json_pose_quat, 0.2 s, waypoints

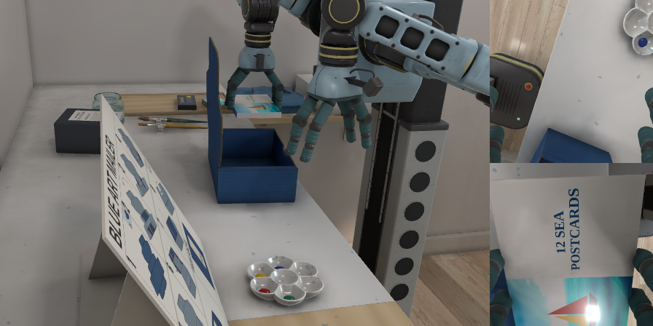R 312 16 127, 0 -1 -100, -100 8 0, 98, tips 19 -59 133, 19 55 132, -19 56 132, -19 -58 131. L 295 440 178, -1 3 -100, 94 34 0, 112, tips 18 66 131, 19 -66 131, -19 -66 131, -19 67 131. Base. Camera 646 1229 486, -24 -89 -38, -97 24 5
{"right": {"position": [0.312, 0.016, 0.127], "rotation": [0.004, 0.679, -0.734, 0.005], "gripper": 0.098, "thumb": [0.019, -0.059, 0.133], "index": [0.019, 0.055, 0.132], "middle": [-0.019, 0.056, 0.132], "ring": [-0.019, -0.058, 0.131]}, "left": {"position": [0.295, 0.440, 0.178], "rotation": [0.012, -0.573, -0.820, -0.010], "gripper": 0.112, "thumb": [0.018, 0.066, 0.131], "index": [0.019, -0.066, 0.131], "middle": [-0.019, -0.066, 0.131], "ring": [-0.019, 0.067, 0.131]}, "base": [0.000, 0.000, 0.000]}

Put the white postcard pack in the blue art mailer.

{"right": {"position": [0.318, 0.093, 0.128], "rotation": [-0.003, 0.674, -0.739, -0.001], "gripper": 0.083, "thumb": [0.019, -0.044, 0.136], "index": [0.019, 0.027, 0.134], "middle": [-0.019, 0.027, 0.133], "ring": [-0.019, -0.027, 0.133]}, "left": {"thumb": [0.018, 0.066, 0.132], "ring": [-0.019, 0.066, 0.131]}}
